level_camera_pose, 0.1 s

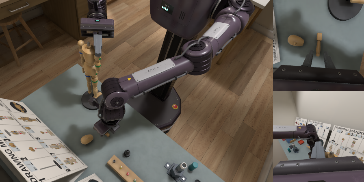R -63 476 477, 12 22 -97, -99 0 -12, 0. L -21 780 339, -10 99 10, 68 -1 73, 32. Base. Camera 827, 11 81 57, 99 -13 0
R484619369512522403401500488000 L495695335490599510568499573032 B500500500

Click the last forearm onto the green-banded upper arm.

L494700335490599510568500573032
